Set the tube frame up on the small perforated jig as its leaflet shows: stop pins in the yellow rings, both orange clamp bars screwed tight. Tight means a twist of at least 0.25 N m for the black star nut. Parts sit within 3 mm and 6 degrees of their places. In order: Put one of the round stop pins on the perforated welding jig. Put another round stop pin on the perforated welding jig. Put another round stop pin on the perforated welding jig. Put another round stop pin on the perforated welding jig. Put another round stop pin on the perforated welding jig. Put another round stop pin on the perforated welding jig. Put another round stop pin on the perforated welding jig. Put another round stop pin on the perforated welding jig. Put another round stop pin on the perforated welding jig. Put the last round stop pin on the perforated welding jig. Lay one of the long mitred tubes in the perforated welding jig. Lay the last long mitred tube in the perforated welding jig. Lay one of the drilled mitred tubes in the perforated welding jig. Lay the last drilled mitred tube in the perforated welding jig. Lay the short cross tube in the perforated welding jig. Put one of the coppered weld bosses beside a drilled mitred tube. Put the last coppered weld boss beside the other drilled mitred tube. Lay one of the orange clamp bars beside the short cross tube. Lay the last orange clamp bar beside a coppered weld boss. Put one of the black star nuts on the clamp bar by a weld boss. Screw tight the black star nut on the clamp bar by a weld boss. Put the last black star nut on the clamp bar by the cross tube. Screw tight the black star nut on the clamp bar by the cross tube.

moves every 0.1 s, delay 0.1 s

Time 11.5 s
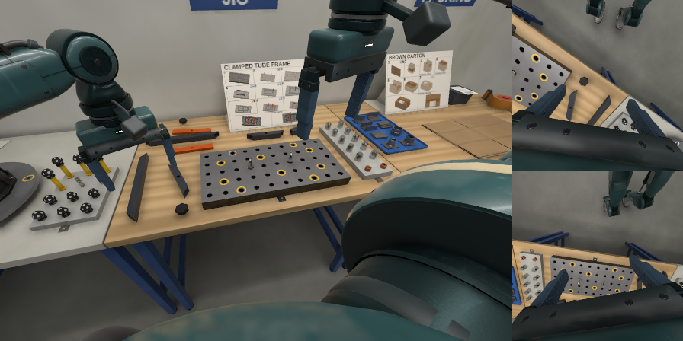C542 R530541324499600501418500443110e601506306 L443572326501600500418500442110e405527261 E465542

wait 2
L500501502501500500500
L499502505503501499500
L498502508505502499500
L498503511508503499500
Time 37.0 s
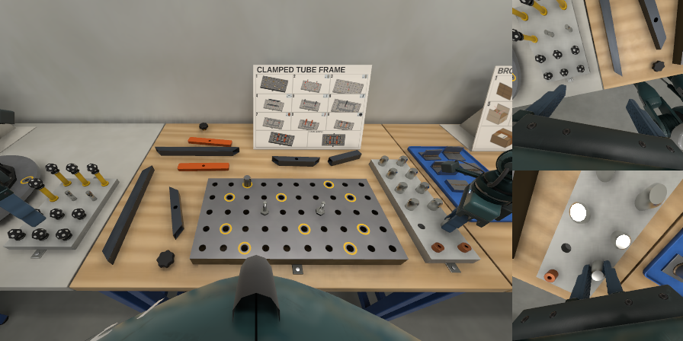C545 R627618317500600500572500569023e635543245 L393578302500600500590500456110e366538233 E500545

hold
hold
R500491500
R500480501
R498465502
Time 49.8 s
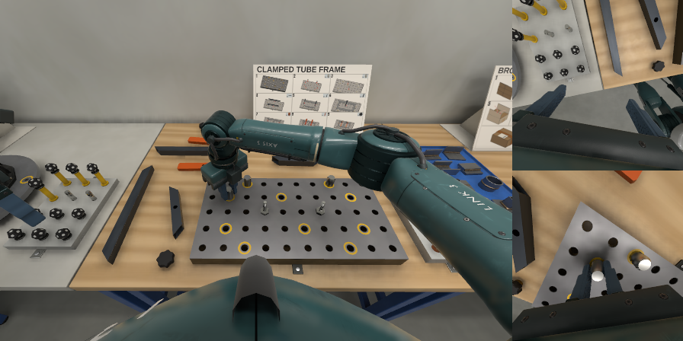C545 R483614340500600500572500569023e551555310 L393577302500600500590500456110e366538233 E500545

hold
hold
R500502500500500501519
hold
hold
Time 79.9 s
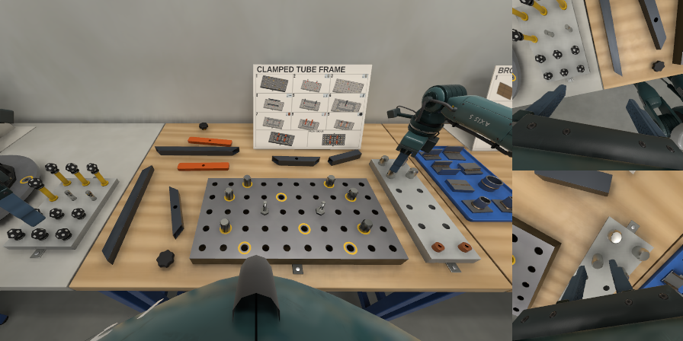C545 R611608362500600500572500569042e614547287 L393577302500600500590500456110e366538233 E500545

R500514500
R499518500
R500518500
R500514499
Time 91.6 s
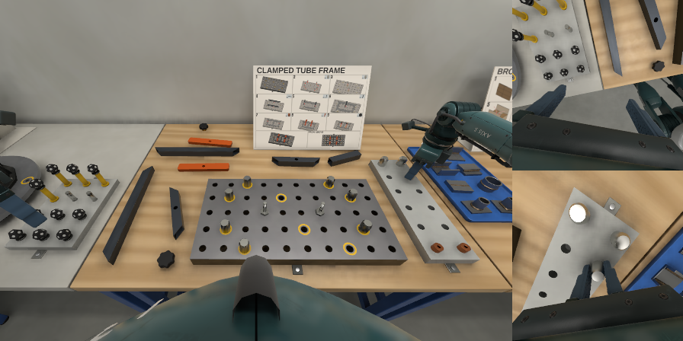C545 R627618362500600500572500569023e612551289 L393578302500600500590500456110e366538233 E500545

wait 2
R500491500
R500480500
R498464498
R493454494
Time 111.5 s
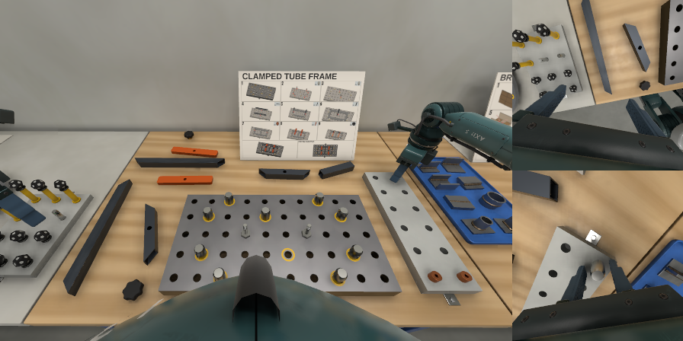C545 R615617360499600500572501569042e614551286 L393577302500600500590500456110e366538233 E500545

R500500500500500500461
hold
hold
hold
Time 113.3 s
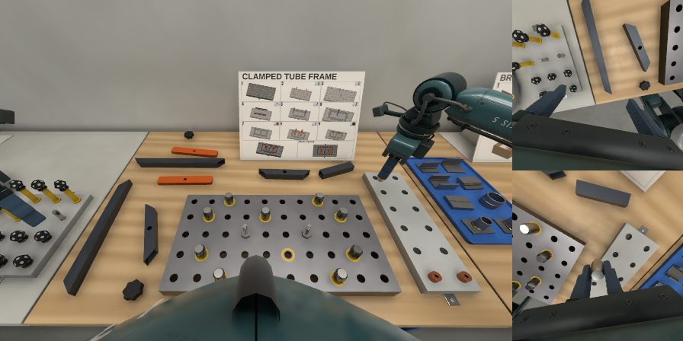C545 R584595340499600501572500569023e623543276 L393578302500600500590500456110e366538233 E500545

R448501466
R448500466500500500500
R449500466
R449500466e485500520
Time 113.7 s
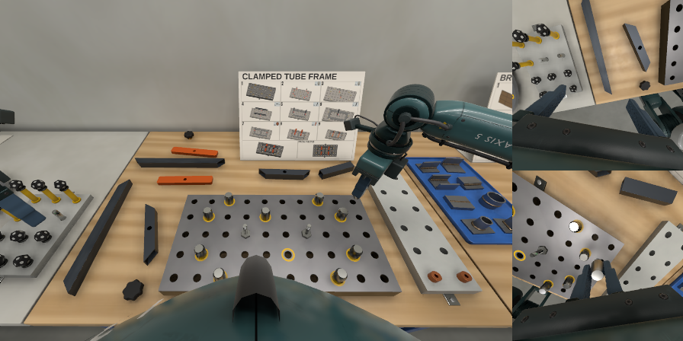C545 R562595326500600501572499569023e621544279 L393578302500600500590500456110e366538233 E500545

R449501466e480501524
R449500466e476503527
R449500466e470503530
R451501467e464502531
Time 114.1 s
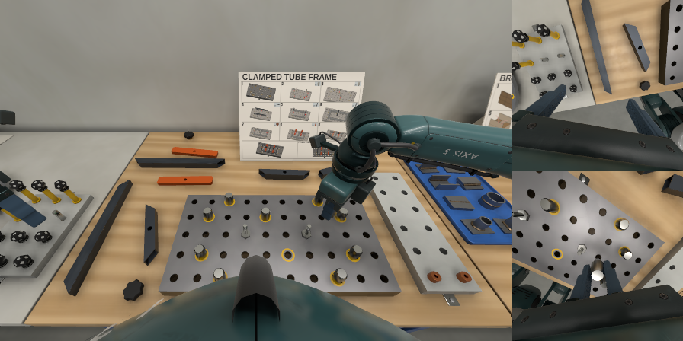C545 R540595311500600501572499569023e613545289 L393578302500600500590500456110e366538233 E500545

R455507470
R462514475
R475521483
R486524490
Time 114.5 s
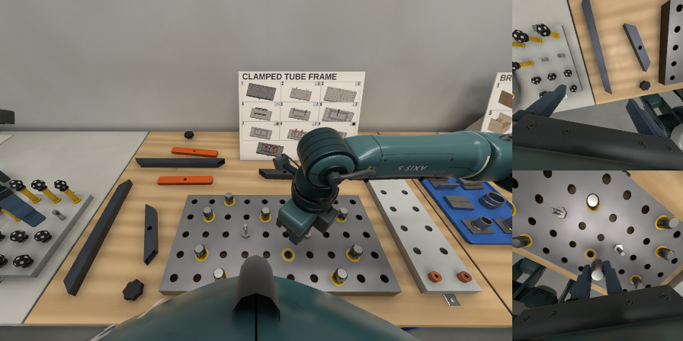C545 R522600300500600501572499569023e598547300 L393578302500600500590500456110e366538233 E500545

R494522496
R498515499
R500508500
hold
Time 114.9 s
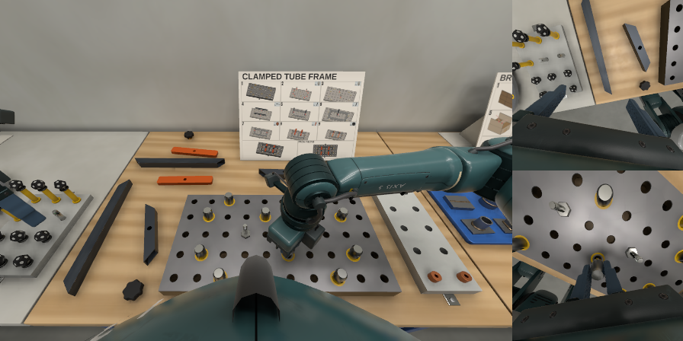C545 R520608298500600501572499569023e594553302 L393578302500600500590500456110e366538233 E500545

hold
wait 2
R501502500
R501505500499500500500
R500507500
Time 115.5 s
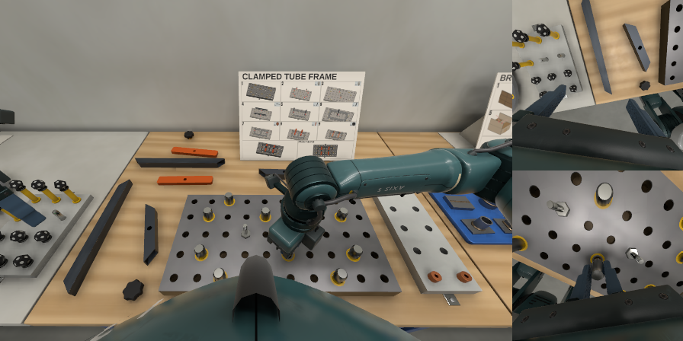C545 R520609298500600501572499569023e595553301 L393578302500600500590500456110e366538233 E500545

R500507500
R500507499
R500509499
R500510500
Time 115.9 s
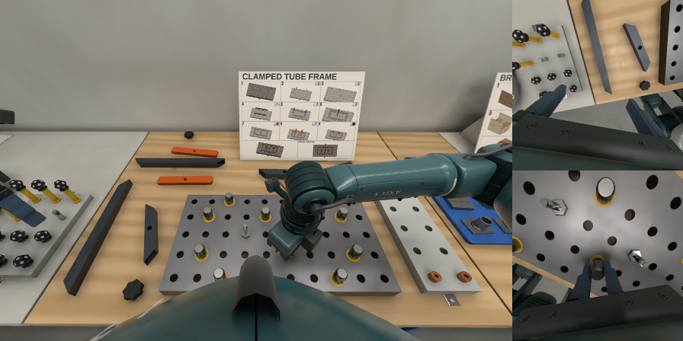C545 R520612298500600500572500569023e595555301 L393578302500600500590500456110e366538233 E500545

R500509500
R500506500
hold
hold
R500502500500500500519
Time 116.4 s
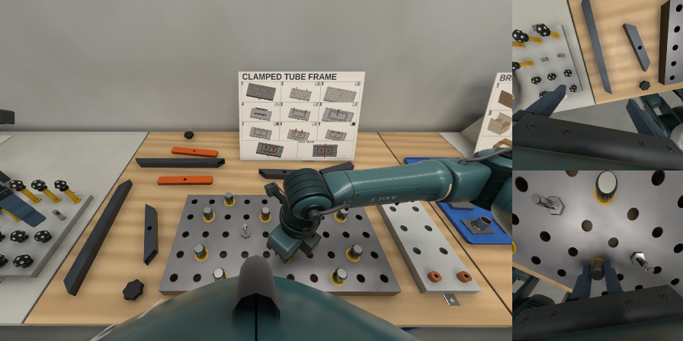C545 R520615298500600500572500569023e595557301 L393578302500600500590500456110e366538234 E500545

hold
hold
hold
hold
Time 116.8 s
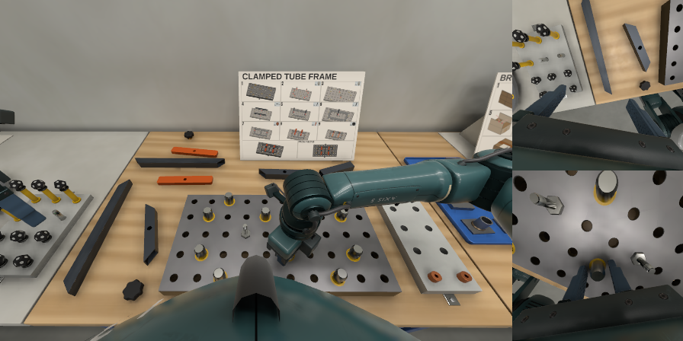C545 R520616298500600500572500569039e595557301 L393578302500600500590500456110e366538233 E500545

hold
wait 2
R500492500 L504503507500501500460
R502482500 L508507516500504500460
R511473501500499500500 L514513527500508500460
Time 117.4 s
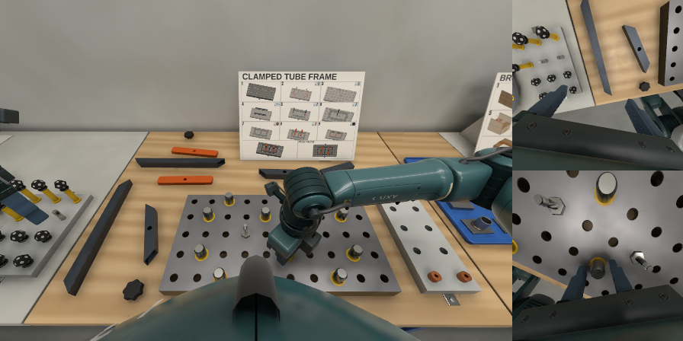C545 R520613298500600500572500569042e595556301 L394578304500600500589500455101e366538235 E500545

R523469503500498500500 L519517537500511500460
R539475504500496500500 L523520545500516500460
R551484505500495500500 L525521548500519500500
R557491505500494500500 L526522549501522500500
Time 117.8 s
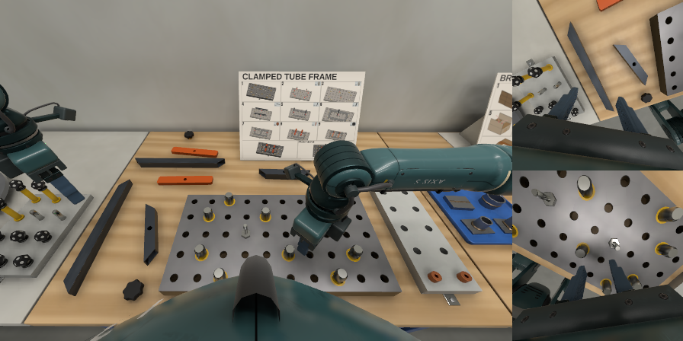C545 R532602299499600501569500572042e604549296 L402586320501600499579499439065e368539251 E500545

R558493505500493500500 L526522550501524500500
R557495505499492500500 L525522550501524500500e524505549
R557495506500492499500 L525522550501525500500
R558494506500491499500 L525521550501525500500
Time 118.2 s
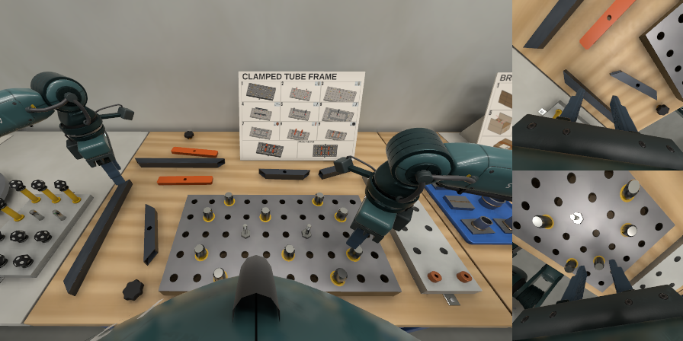C545 R557599301499600500561501579042e624545274 L413596342501600499554499416048e376542273 E500545

R558494506500491499500 L525522550500525500500
R558495506500491500500 L526522551501524500500
R558495506500491500500 L526522550501522500500
R558495505500492499500 L523520545501518500500
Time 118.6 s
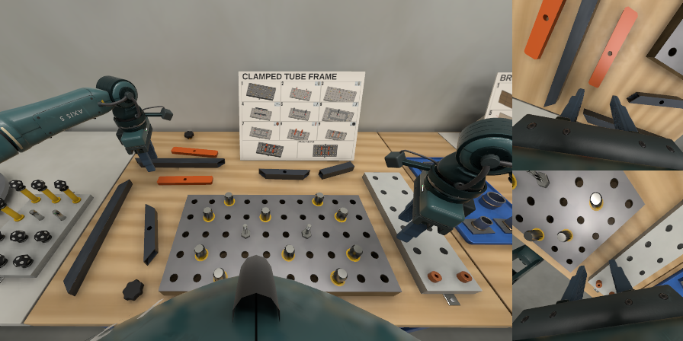C545 R582596304499600500551500586042e634541251 L425605363501600499521499402048e392546292 E500545

R557494506500493499500 L520518541501515500500
R552494506500494500500 L516515535501511500500
R547495505500494500500 L513513528501508501500
R539497503500496499500 L507512516
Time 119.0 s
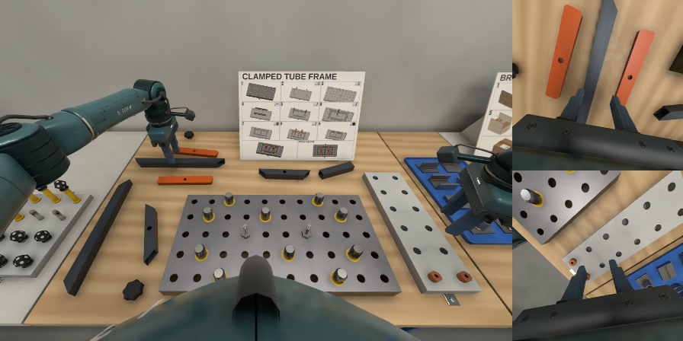C545 R605594306498600500542500591042e635539237 L433612379501600498501498400048e414549305 E500545

R531497502500497499500 L503511507
R522497502 L499507502501500500500
R514498502
R507500501
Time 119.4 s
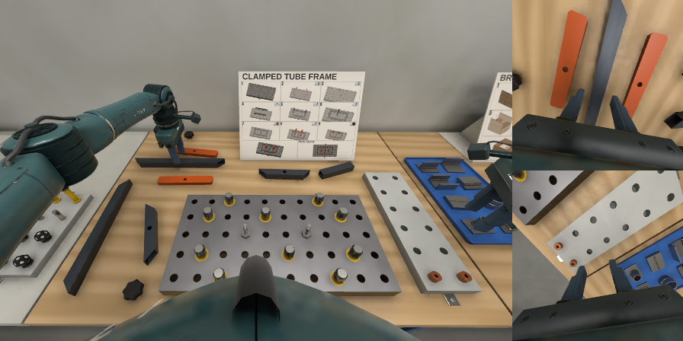C545 R618593307499600500538500592042e636538234 L434616382500600499499499400048e423551308 E500545

hold
hold
R500500500
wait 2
L500505501
L500509502
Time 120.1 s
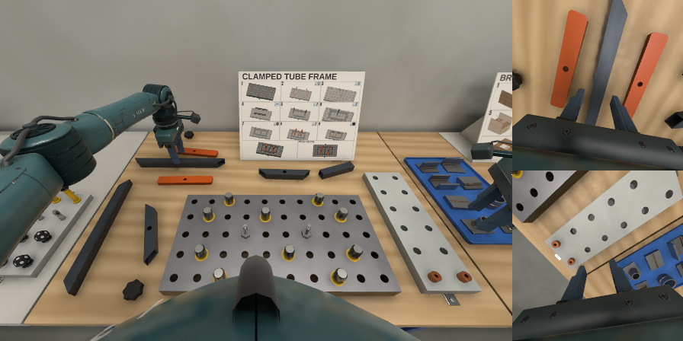C545 R619593307499600500538500592042e636538234 L434616382500600500499500400048e422551308 E500545

L500511502
L500508501
L500505500
hold
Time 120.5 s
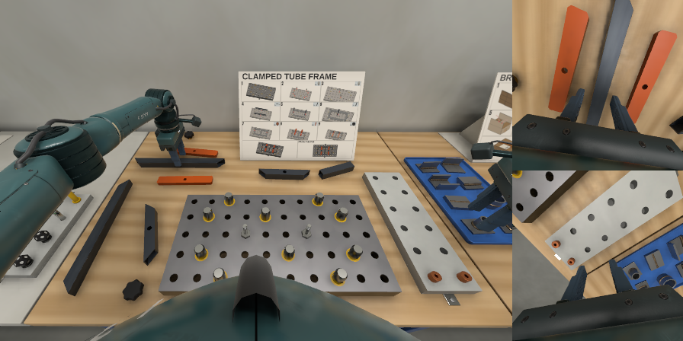C545 R619593307499600500538500592042e635538234 L434620382500600500499500400048e426553309 E500545

hold
L500500500500500500460
L500500500500500500460
L500500500500500499460
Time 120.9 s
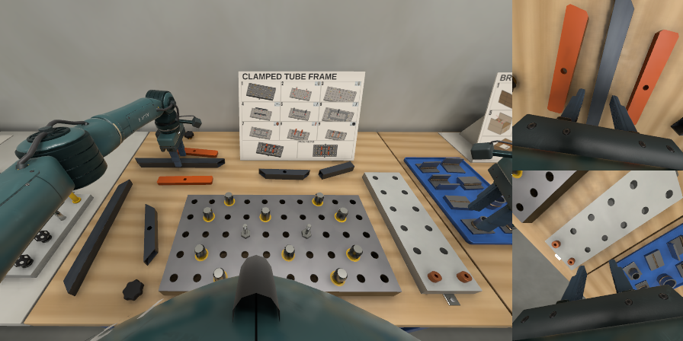C545 R619593307499600500538500592042e635538234 L434620382500600500499500400042e426553309 E500545

L500500500500500500467
L500500500500500500500
hold
hold
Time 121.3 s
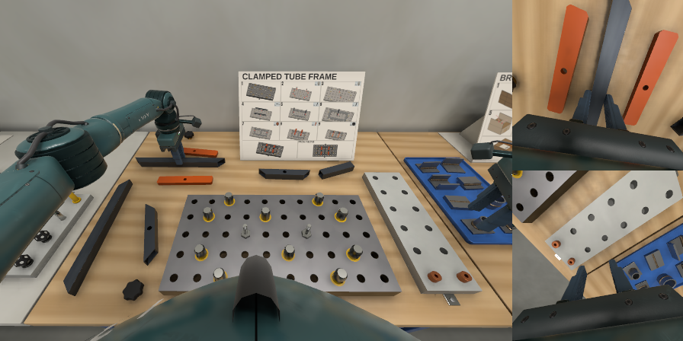C545 R619593307499600500538500592042e636538234 L434620382501600500499500400025e426553309 E500545

hold
L500491500
L500479500
L502462499
L508451495
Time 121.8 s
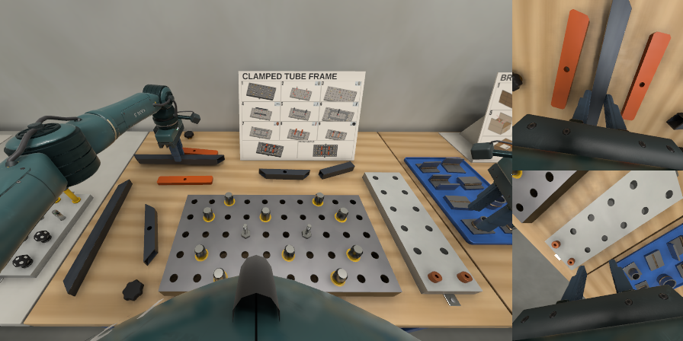C545 R619593307499600500538500592042e636538233 L434615382501600499499499400025e424551308 E500545

L521452487
L535462478
L545479470
L551491466
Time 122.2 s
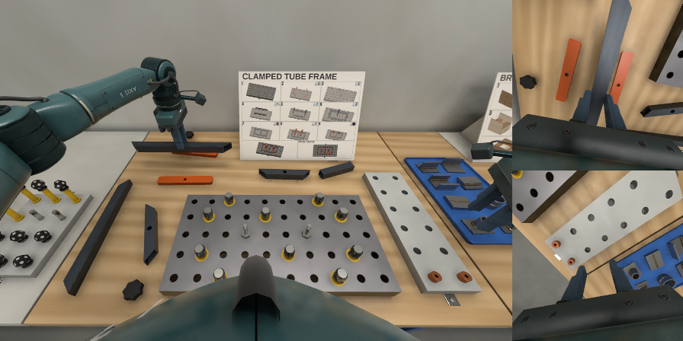C545 R619593307499600500538500592042e636538234 L445597375500600500499500400025e415543307 E500545

L554499465
L554499465
L554499465
L554499464
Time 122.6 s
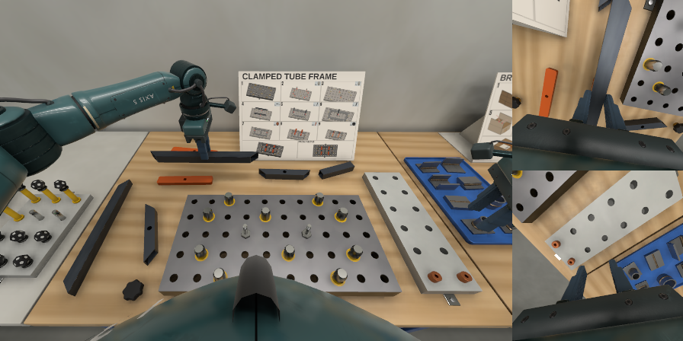C545 R619593307499600500538500592042e636538234 L467597361500600500499500400025e414543306 E500545

L554499465500500500500
L554499465
L553499465
L552499465
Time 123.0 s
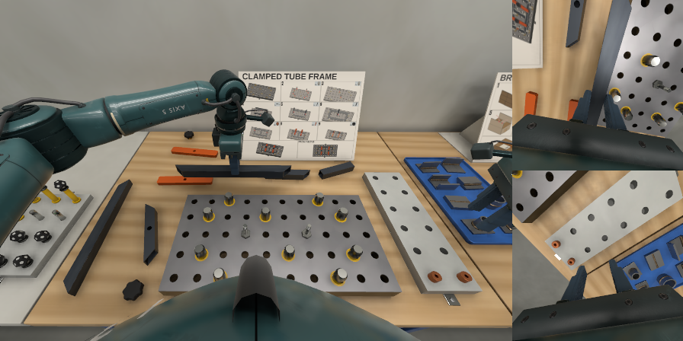C545 R619593307499600500538500592042e635538234 L490597346500600500499500400025e422544309 E500545

L549500468
L544501471
L535506477
L526511482
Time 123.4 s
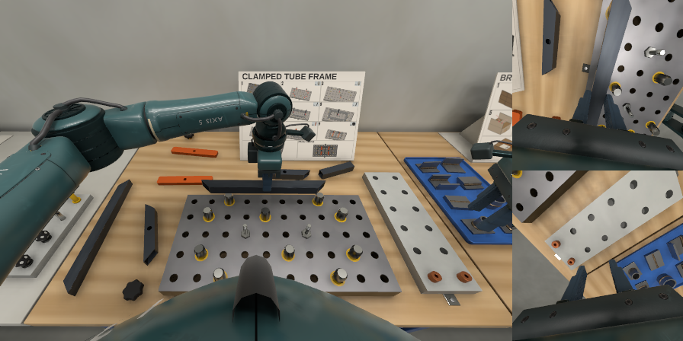C545 R619593307499600500538500592042e635538234 L510598332500600500499500400025e436545311 E500545

L513513491
L505512497
L500507500
hold
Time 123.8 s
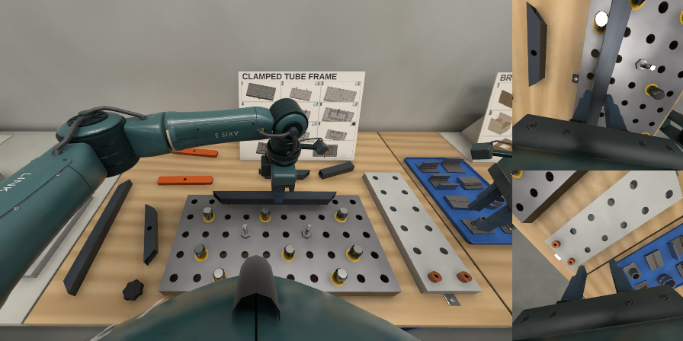C545 R619593307499600500538500592042e636538234 L515603329500600500499500400025e441548311 E500545

hold
L500499500
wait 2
L501495498501499499500
L501492497
L501493498
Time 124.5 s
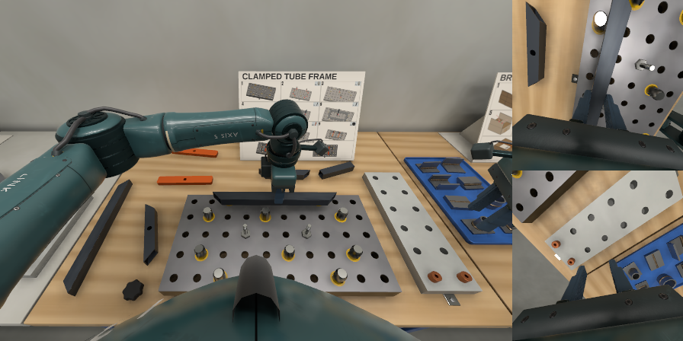C545 R619593307499600500538500592042e635538234 L515603328501600501500501400025e441548311 E500545

hold
hold
L500498500
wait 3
L500502500
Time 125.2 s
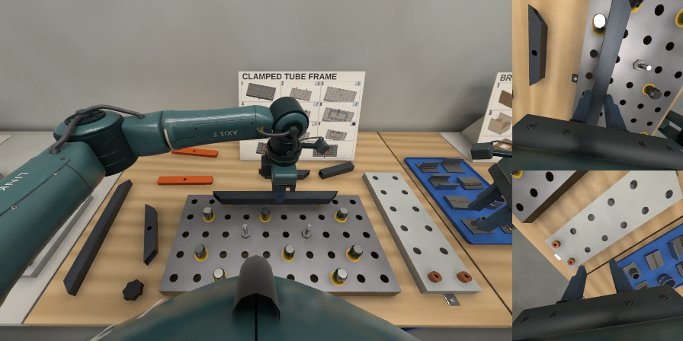C545 R619593307499600500538500592042e635538234 L515602328501600501500501400025e441548312 E500545

L500504500499500500500
L500506499
L500506499
L500507500
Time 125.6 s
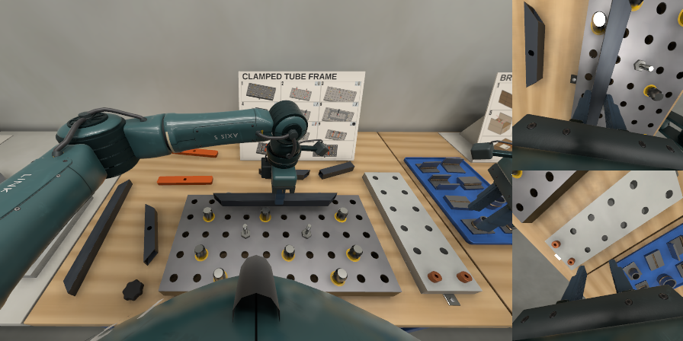C545 R619593307499600500538500592042e635538234 L515604328501600500500500400025e441549311 E500545

L500508501
L500510502
L500511502
L499509501
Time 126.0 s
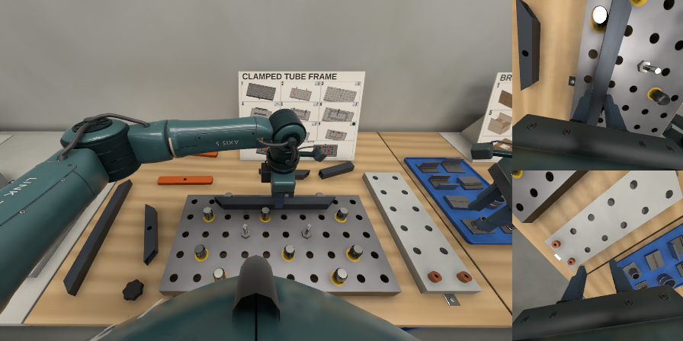C545 R619593307499600500538500592042e635538234 L515608328501600499499499400025e441551311 E500545

L499506501
L500504501
L500503501
hold
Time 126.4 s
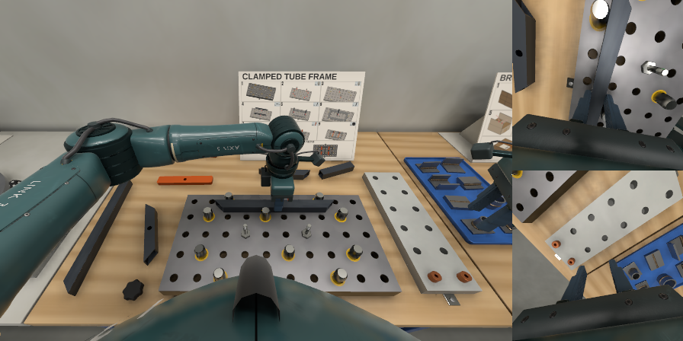C545 R619593307499600500538500592042e636538234 L515611328501600499500499400025e441552311 E500545

hold
L500502501500500500523
hold
hold
hold
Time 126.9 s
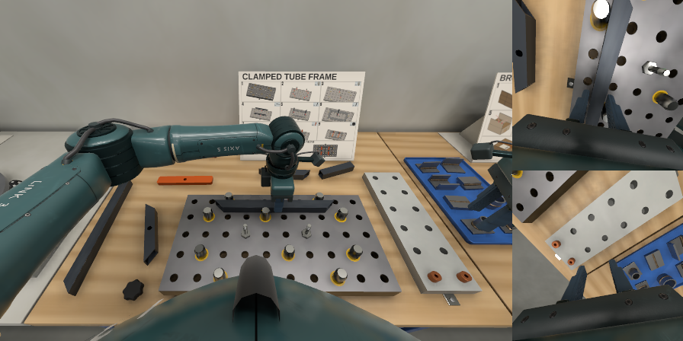C545 R619593307499600500538500592042e636538234 L515612329501600499500499400035e442553311 E500545

hold
hold
hold
hold
L500491500
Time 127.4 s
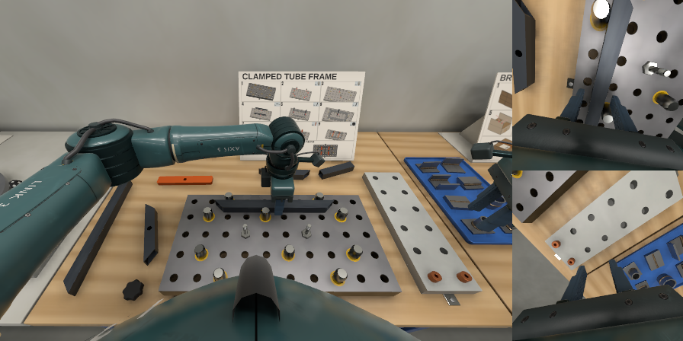C545 R619593307499600500538500592042e636538234 L515612329501600499500499400048e442553311 E500545

L496482499500499500500
L481478498500495500500
L463480496500491500500
L448487495500485500500
